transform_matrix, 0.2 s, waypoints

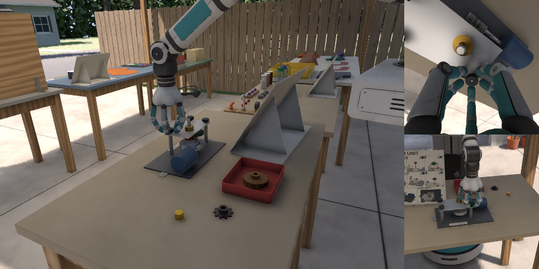R 714 178 108, 0 0 -100, 10 100 0, 34, tips 0 -26 146, 24 -8 146, 15 20 147, -15 20 146, -24 -8 147. Camera 44 775 438, 61 -70 -37, -76 -65 -3
matrix: -0.995 0.096 -0.004 0.714 0.096 0.995 0.000 0.178 0.004 0.000 -1.000 0.108; gripper: 0.034; thumb: 0.000 -0.026 0.146; index: 0.024 -0.008 0.146; middle: 0.015 0.020 0.147; ring: -0.015 0.020 0.146; little: -0.024 -0.008 0.147

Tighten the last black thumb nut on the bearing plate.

matrix: -0.934 -0.358 0.003 0.714 -0.358 0.934 0.000 0.179 -0.003 -0.001 -1.000 0.108; gripper: 0.035; middle: 0.015 0.021 0.146; ring: -0.016 0.020 0.146
